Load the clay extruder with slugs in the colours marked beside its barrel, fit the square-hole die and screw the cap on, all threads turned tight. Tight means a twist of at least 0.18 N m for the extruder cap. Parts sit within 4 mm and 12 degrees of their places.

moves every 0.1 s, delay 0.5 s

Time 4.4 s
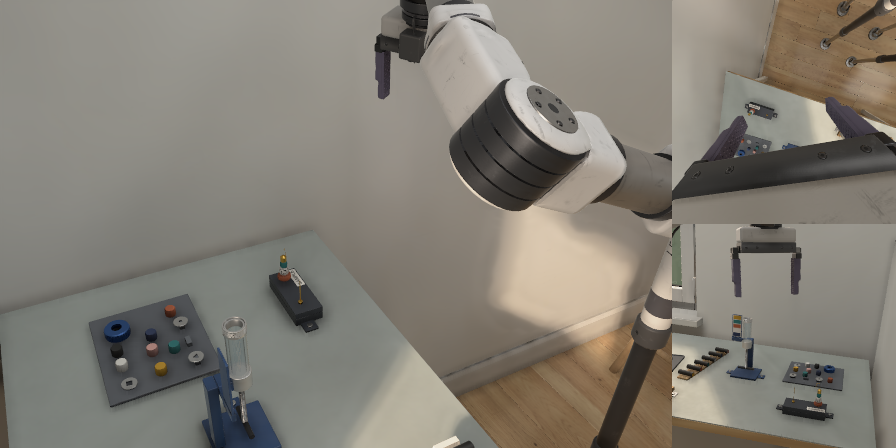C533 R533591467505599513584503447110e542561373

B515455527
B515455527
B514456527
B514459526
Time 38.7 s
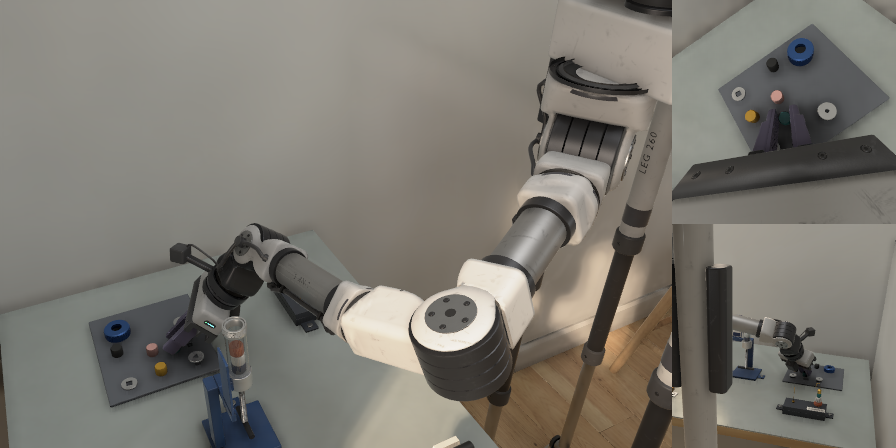C533 R439676435434575497495500600017e535613369

R522457472500494500500
R522458472500494499500
R523458472500494499500e527473488
R523458472500494500500e528473490
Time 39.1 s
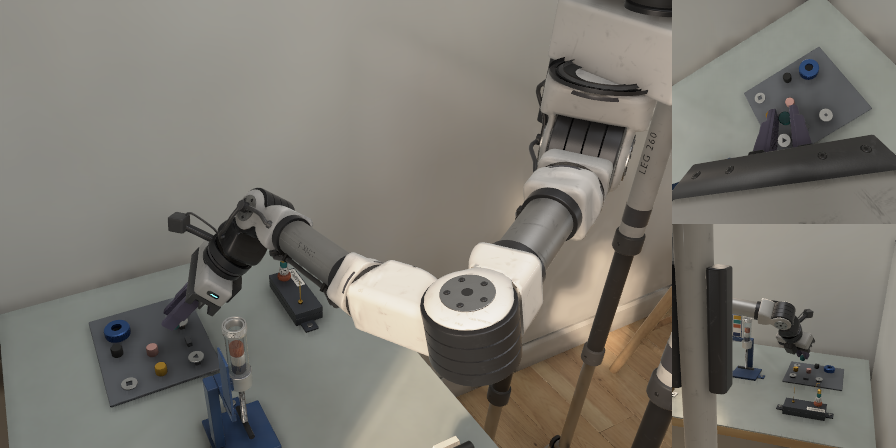C533 R443659430435575492488500599017e540603364

R524459471500493500500
R525463469500494500500
R525465467500494500500
R527478466500494500500
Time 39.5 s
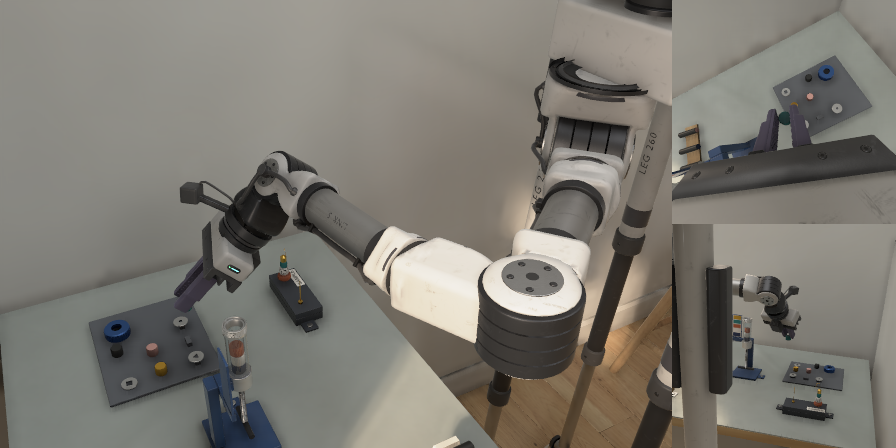C533 R451644420436575487481500598017e548596359

R527492467499494499500
R519508476500495499500
R510518487500497500500
R502517496500498500500
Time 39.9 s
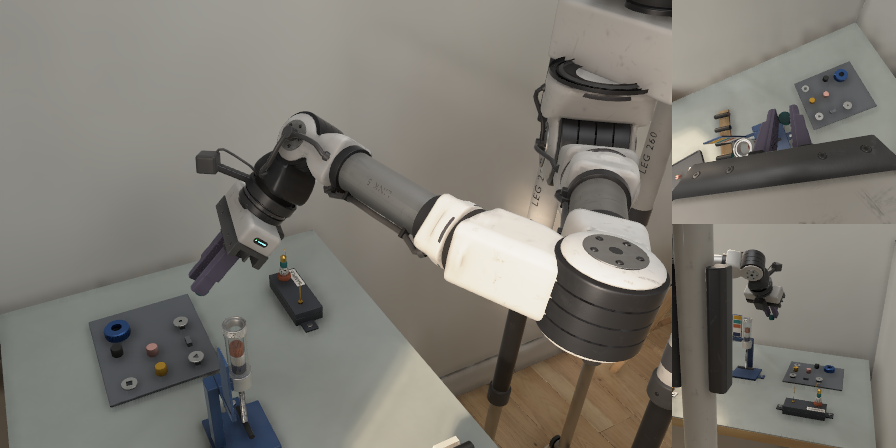C533 R461626407437575481471500596017e565585354

R500510499
R500504500
R500502500
hold
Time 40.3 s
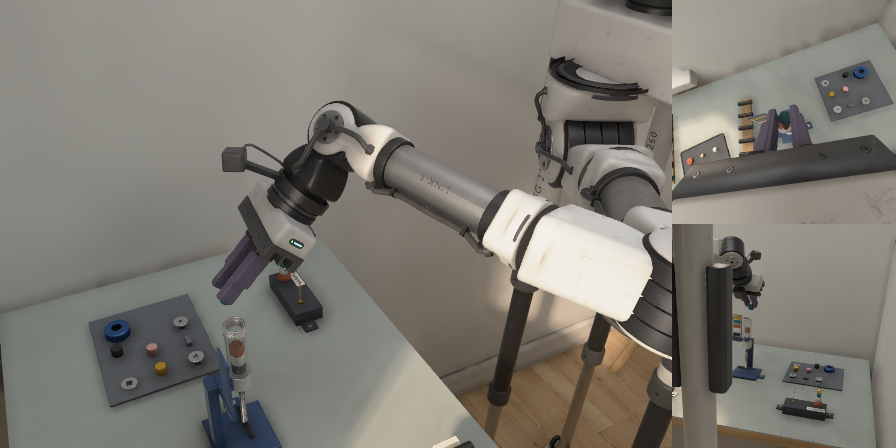C533 R470623396439576477465500594017e576585352

hold
hold
R501504500
R501507500
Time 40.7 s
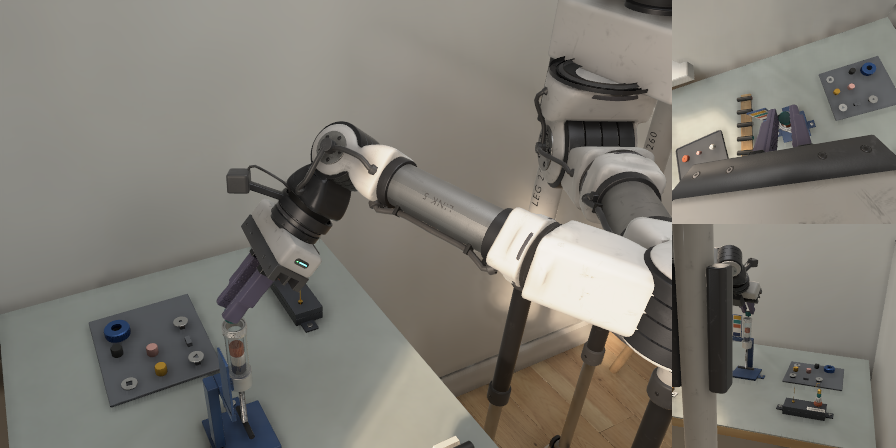C533 R471628395439576476463500593017e576587351

R500508500
R500506500500500500513
hold
R500501500
hold
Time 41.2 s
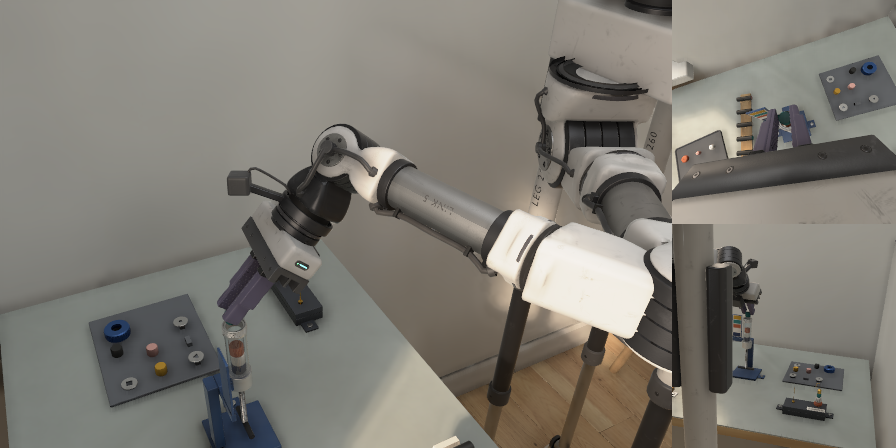C533 R471629395439576476463500593017e576588351

hold
hold
hold
hold
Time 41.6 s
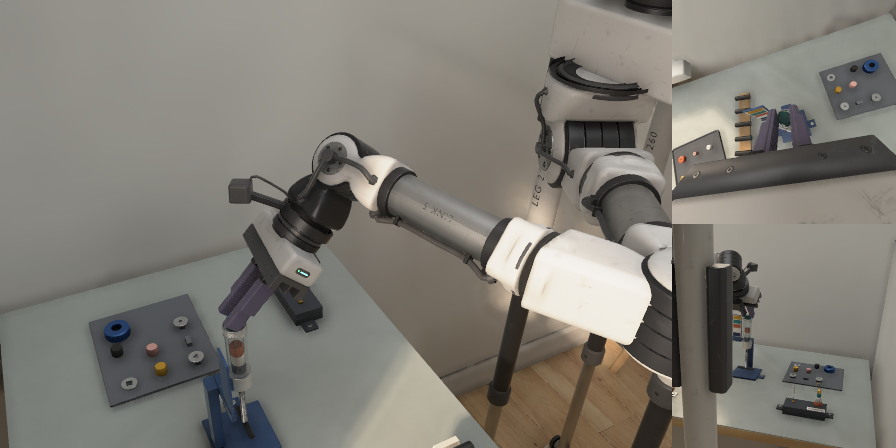C533 R471631395439576476463500593017e576589351

R498490502
R494482505500501500500
R482486514500502501500
R471501523
R465519528500502500500
